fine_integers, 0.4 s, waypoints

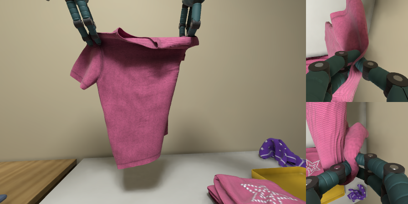R 574 -151 498, 49 1 -87, 87 0 49, 0, tips 0 -12 143, 12 0 145, -12 0 146. L 576 122 488, 43 -25 -87, 90 6 43, 0, tips 0 5 145, 12 -3 147, -12 -3 147. Base. Head -6 0. Camera 198 -9 310, 99 -10 0, -10 -99 0
57438,-15088,49788,19388,19325,5140,0,0,-1204,14291,1151,-39,14473,-1152,-33,14555,57587,12237,48803,18610,18571,1838,0,0,527,14548,1151,-319,14680,-1151,-310,14725,0,0,0,-1010,-2

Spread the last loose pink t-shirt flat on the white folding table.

57442,-15112,49789,19375,19338,5131,0,0,1163,12952,1151,-1905,13284,-1152,-2086,13296,57577,12275,48789,18613,18576,1844,0,0,-2466,12512,1152,2183,13237,-1151,2191,13236,0,2,0,-1011,5
